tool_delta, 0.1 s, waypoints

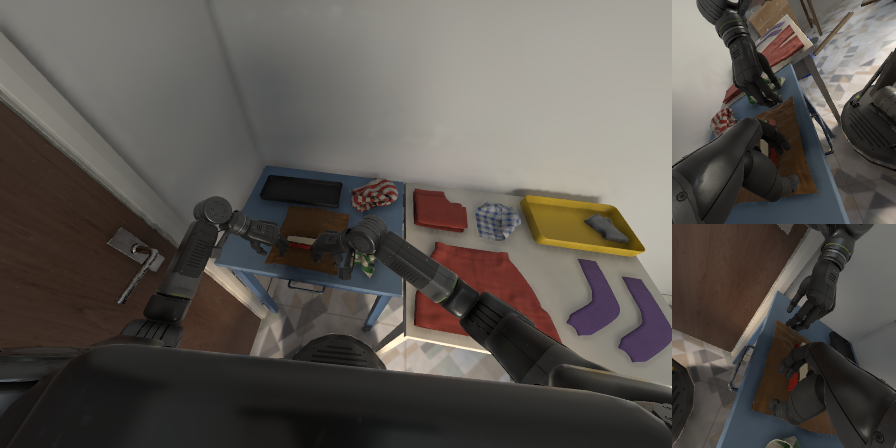R -26 633 306, 1 100 0, -93 0 37, 38, tips 15 20 125, 24 73 125, 6 73 125, -10 41 66, -21 39 60. L -201 633 336, 0 100 0, -100 0 -4, 37, tips 15 -21 124, 23 -73 126, 7 -73 126, -10 -40 66, -21 -39 60. Base. Head 5 55. Camera 1477, 0 82 58, 100 0 0

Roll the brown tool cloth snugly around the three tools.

R501504537500500500501t500501500m500500500r500500500l500500501 L495503537500500500501i501501500m500500500r500500500l500500500 E500499
